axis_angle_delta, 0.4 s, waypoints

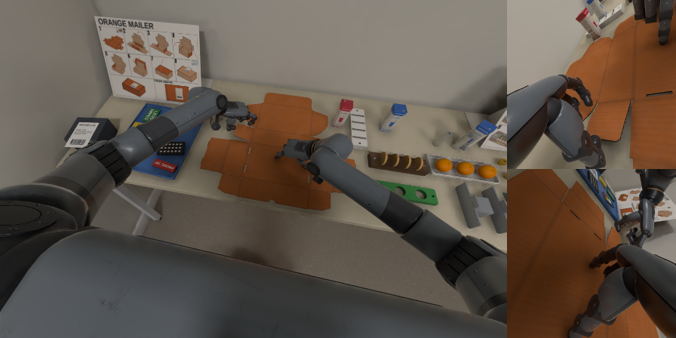R 547 -36 17, 26 -3 -97, 27 96 5, 69, tips 17 -12 122, 29 101 124, 6 44 75, -13 40 67. L 659 179 29, 13 -5 -99, -59 80 -12, 30, tips 15 -14 108, 27 -77 109, 6 -44 75, -13 -40 67. Base. Camera 110 15 673, 49 10 -87, 21 -98 0

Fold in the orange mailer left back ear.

right position: -0.1 -0.4 -1.8; rotation: -0.84 0.51 -0.20 2.0; gripper: 5.3; thumb: 0.4 1.1 0.3; index: -0.1 -1.1 0.3; middle: 0.0 0.0 -0.1; ring: 0.0 0.0 0.0
left position: 0.4 -3.3 2.7; rotation: -0.64 0.69 -0.33 0.7; gripper: 2.7; thumb: 0.2 -0.3 -0.1; index: 0.0 0.0 0.0; middle: 0.0 0.0 0.0; ring: 0.0 0.0 0.0
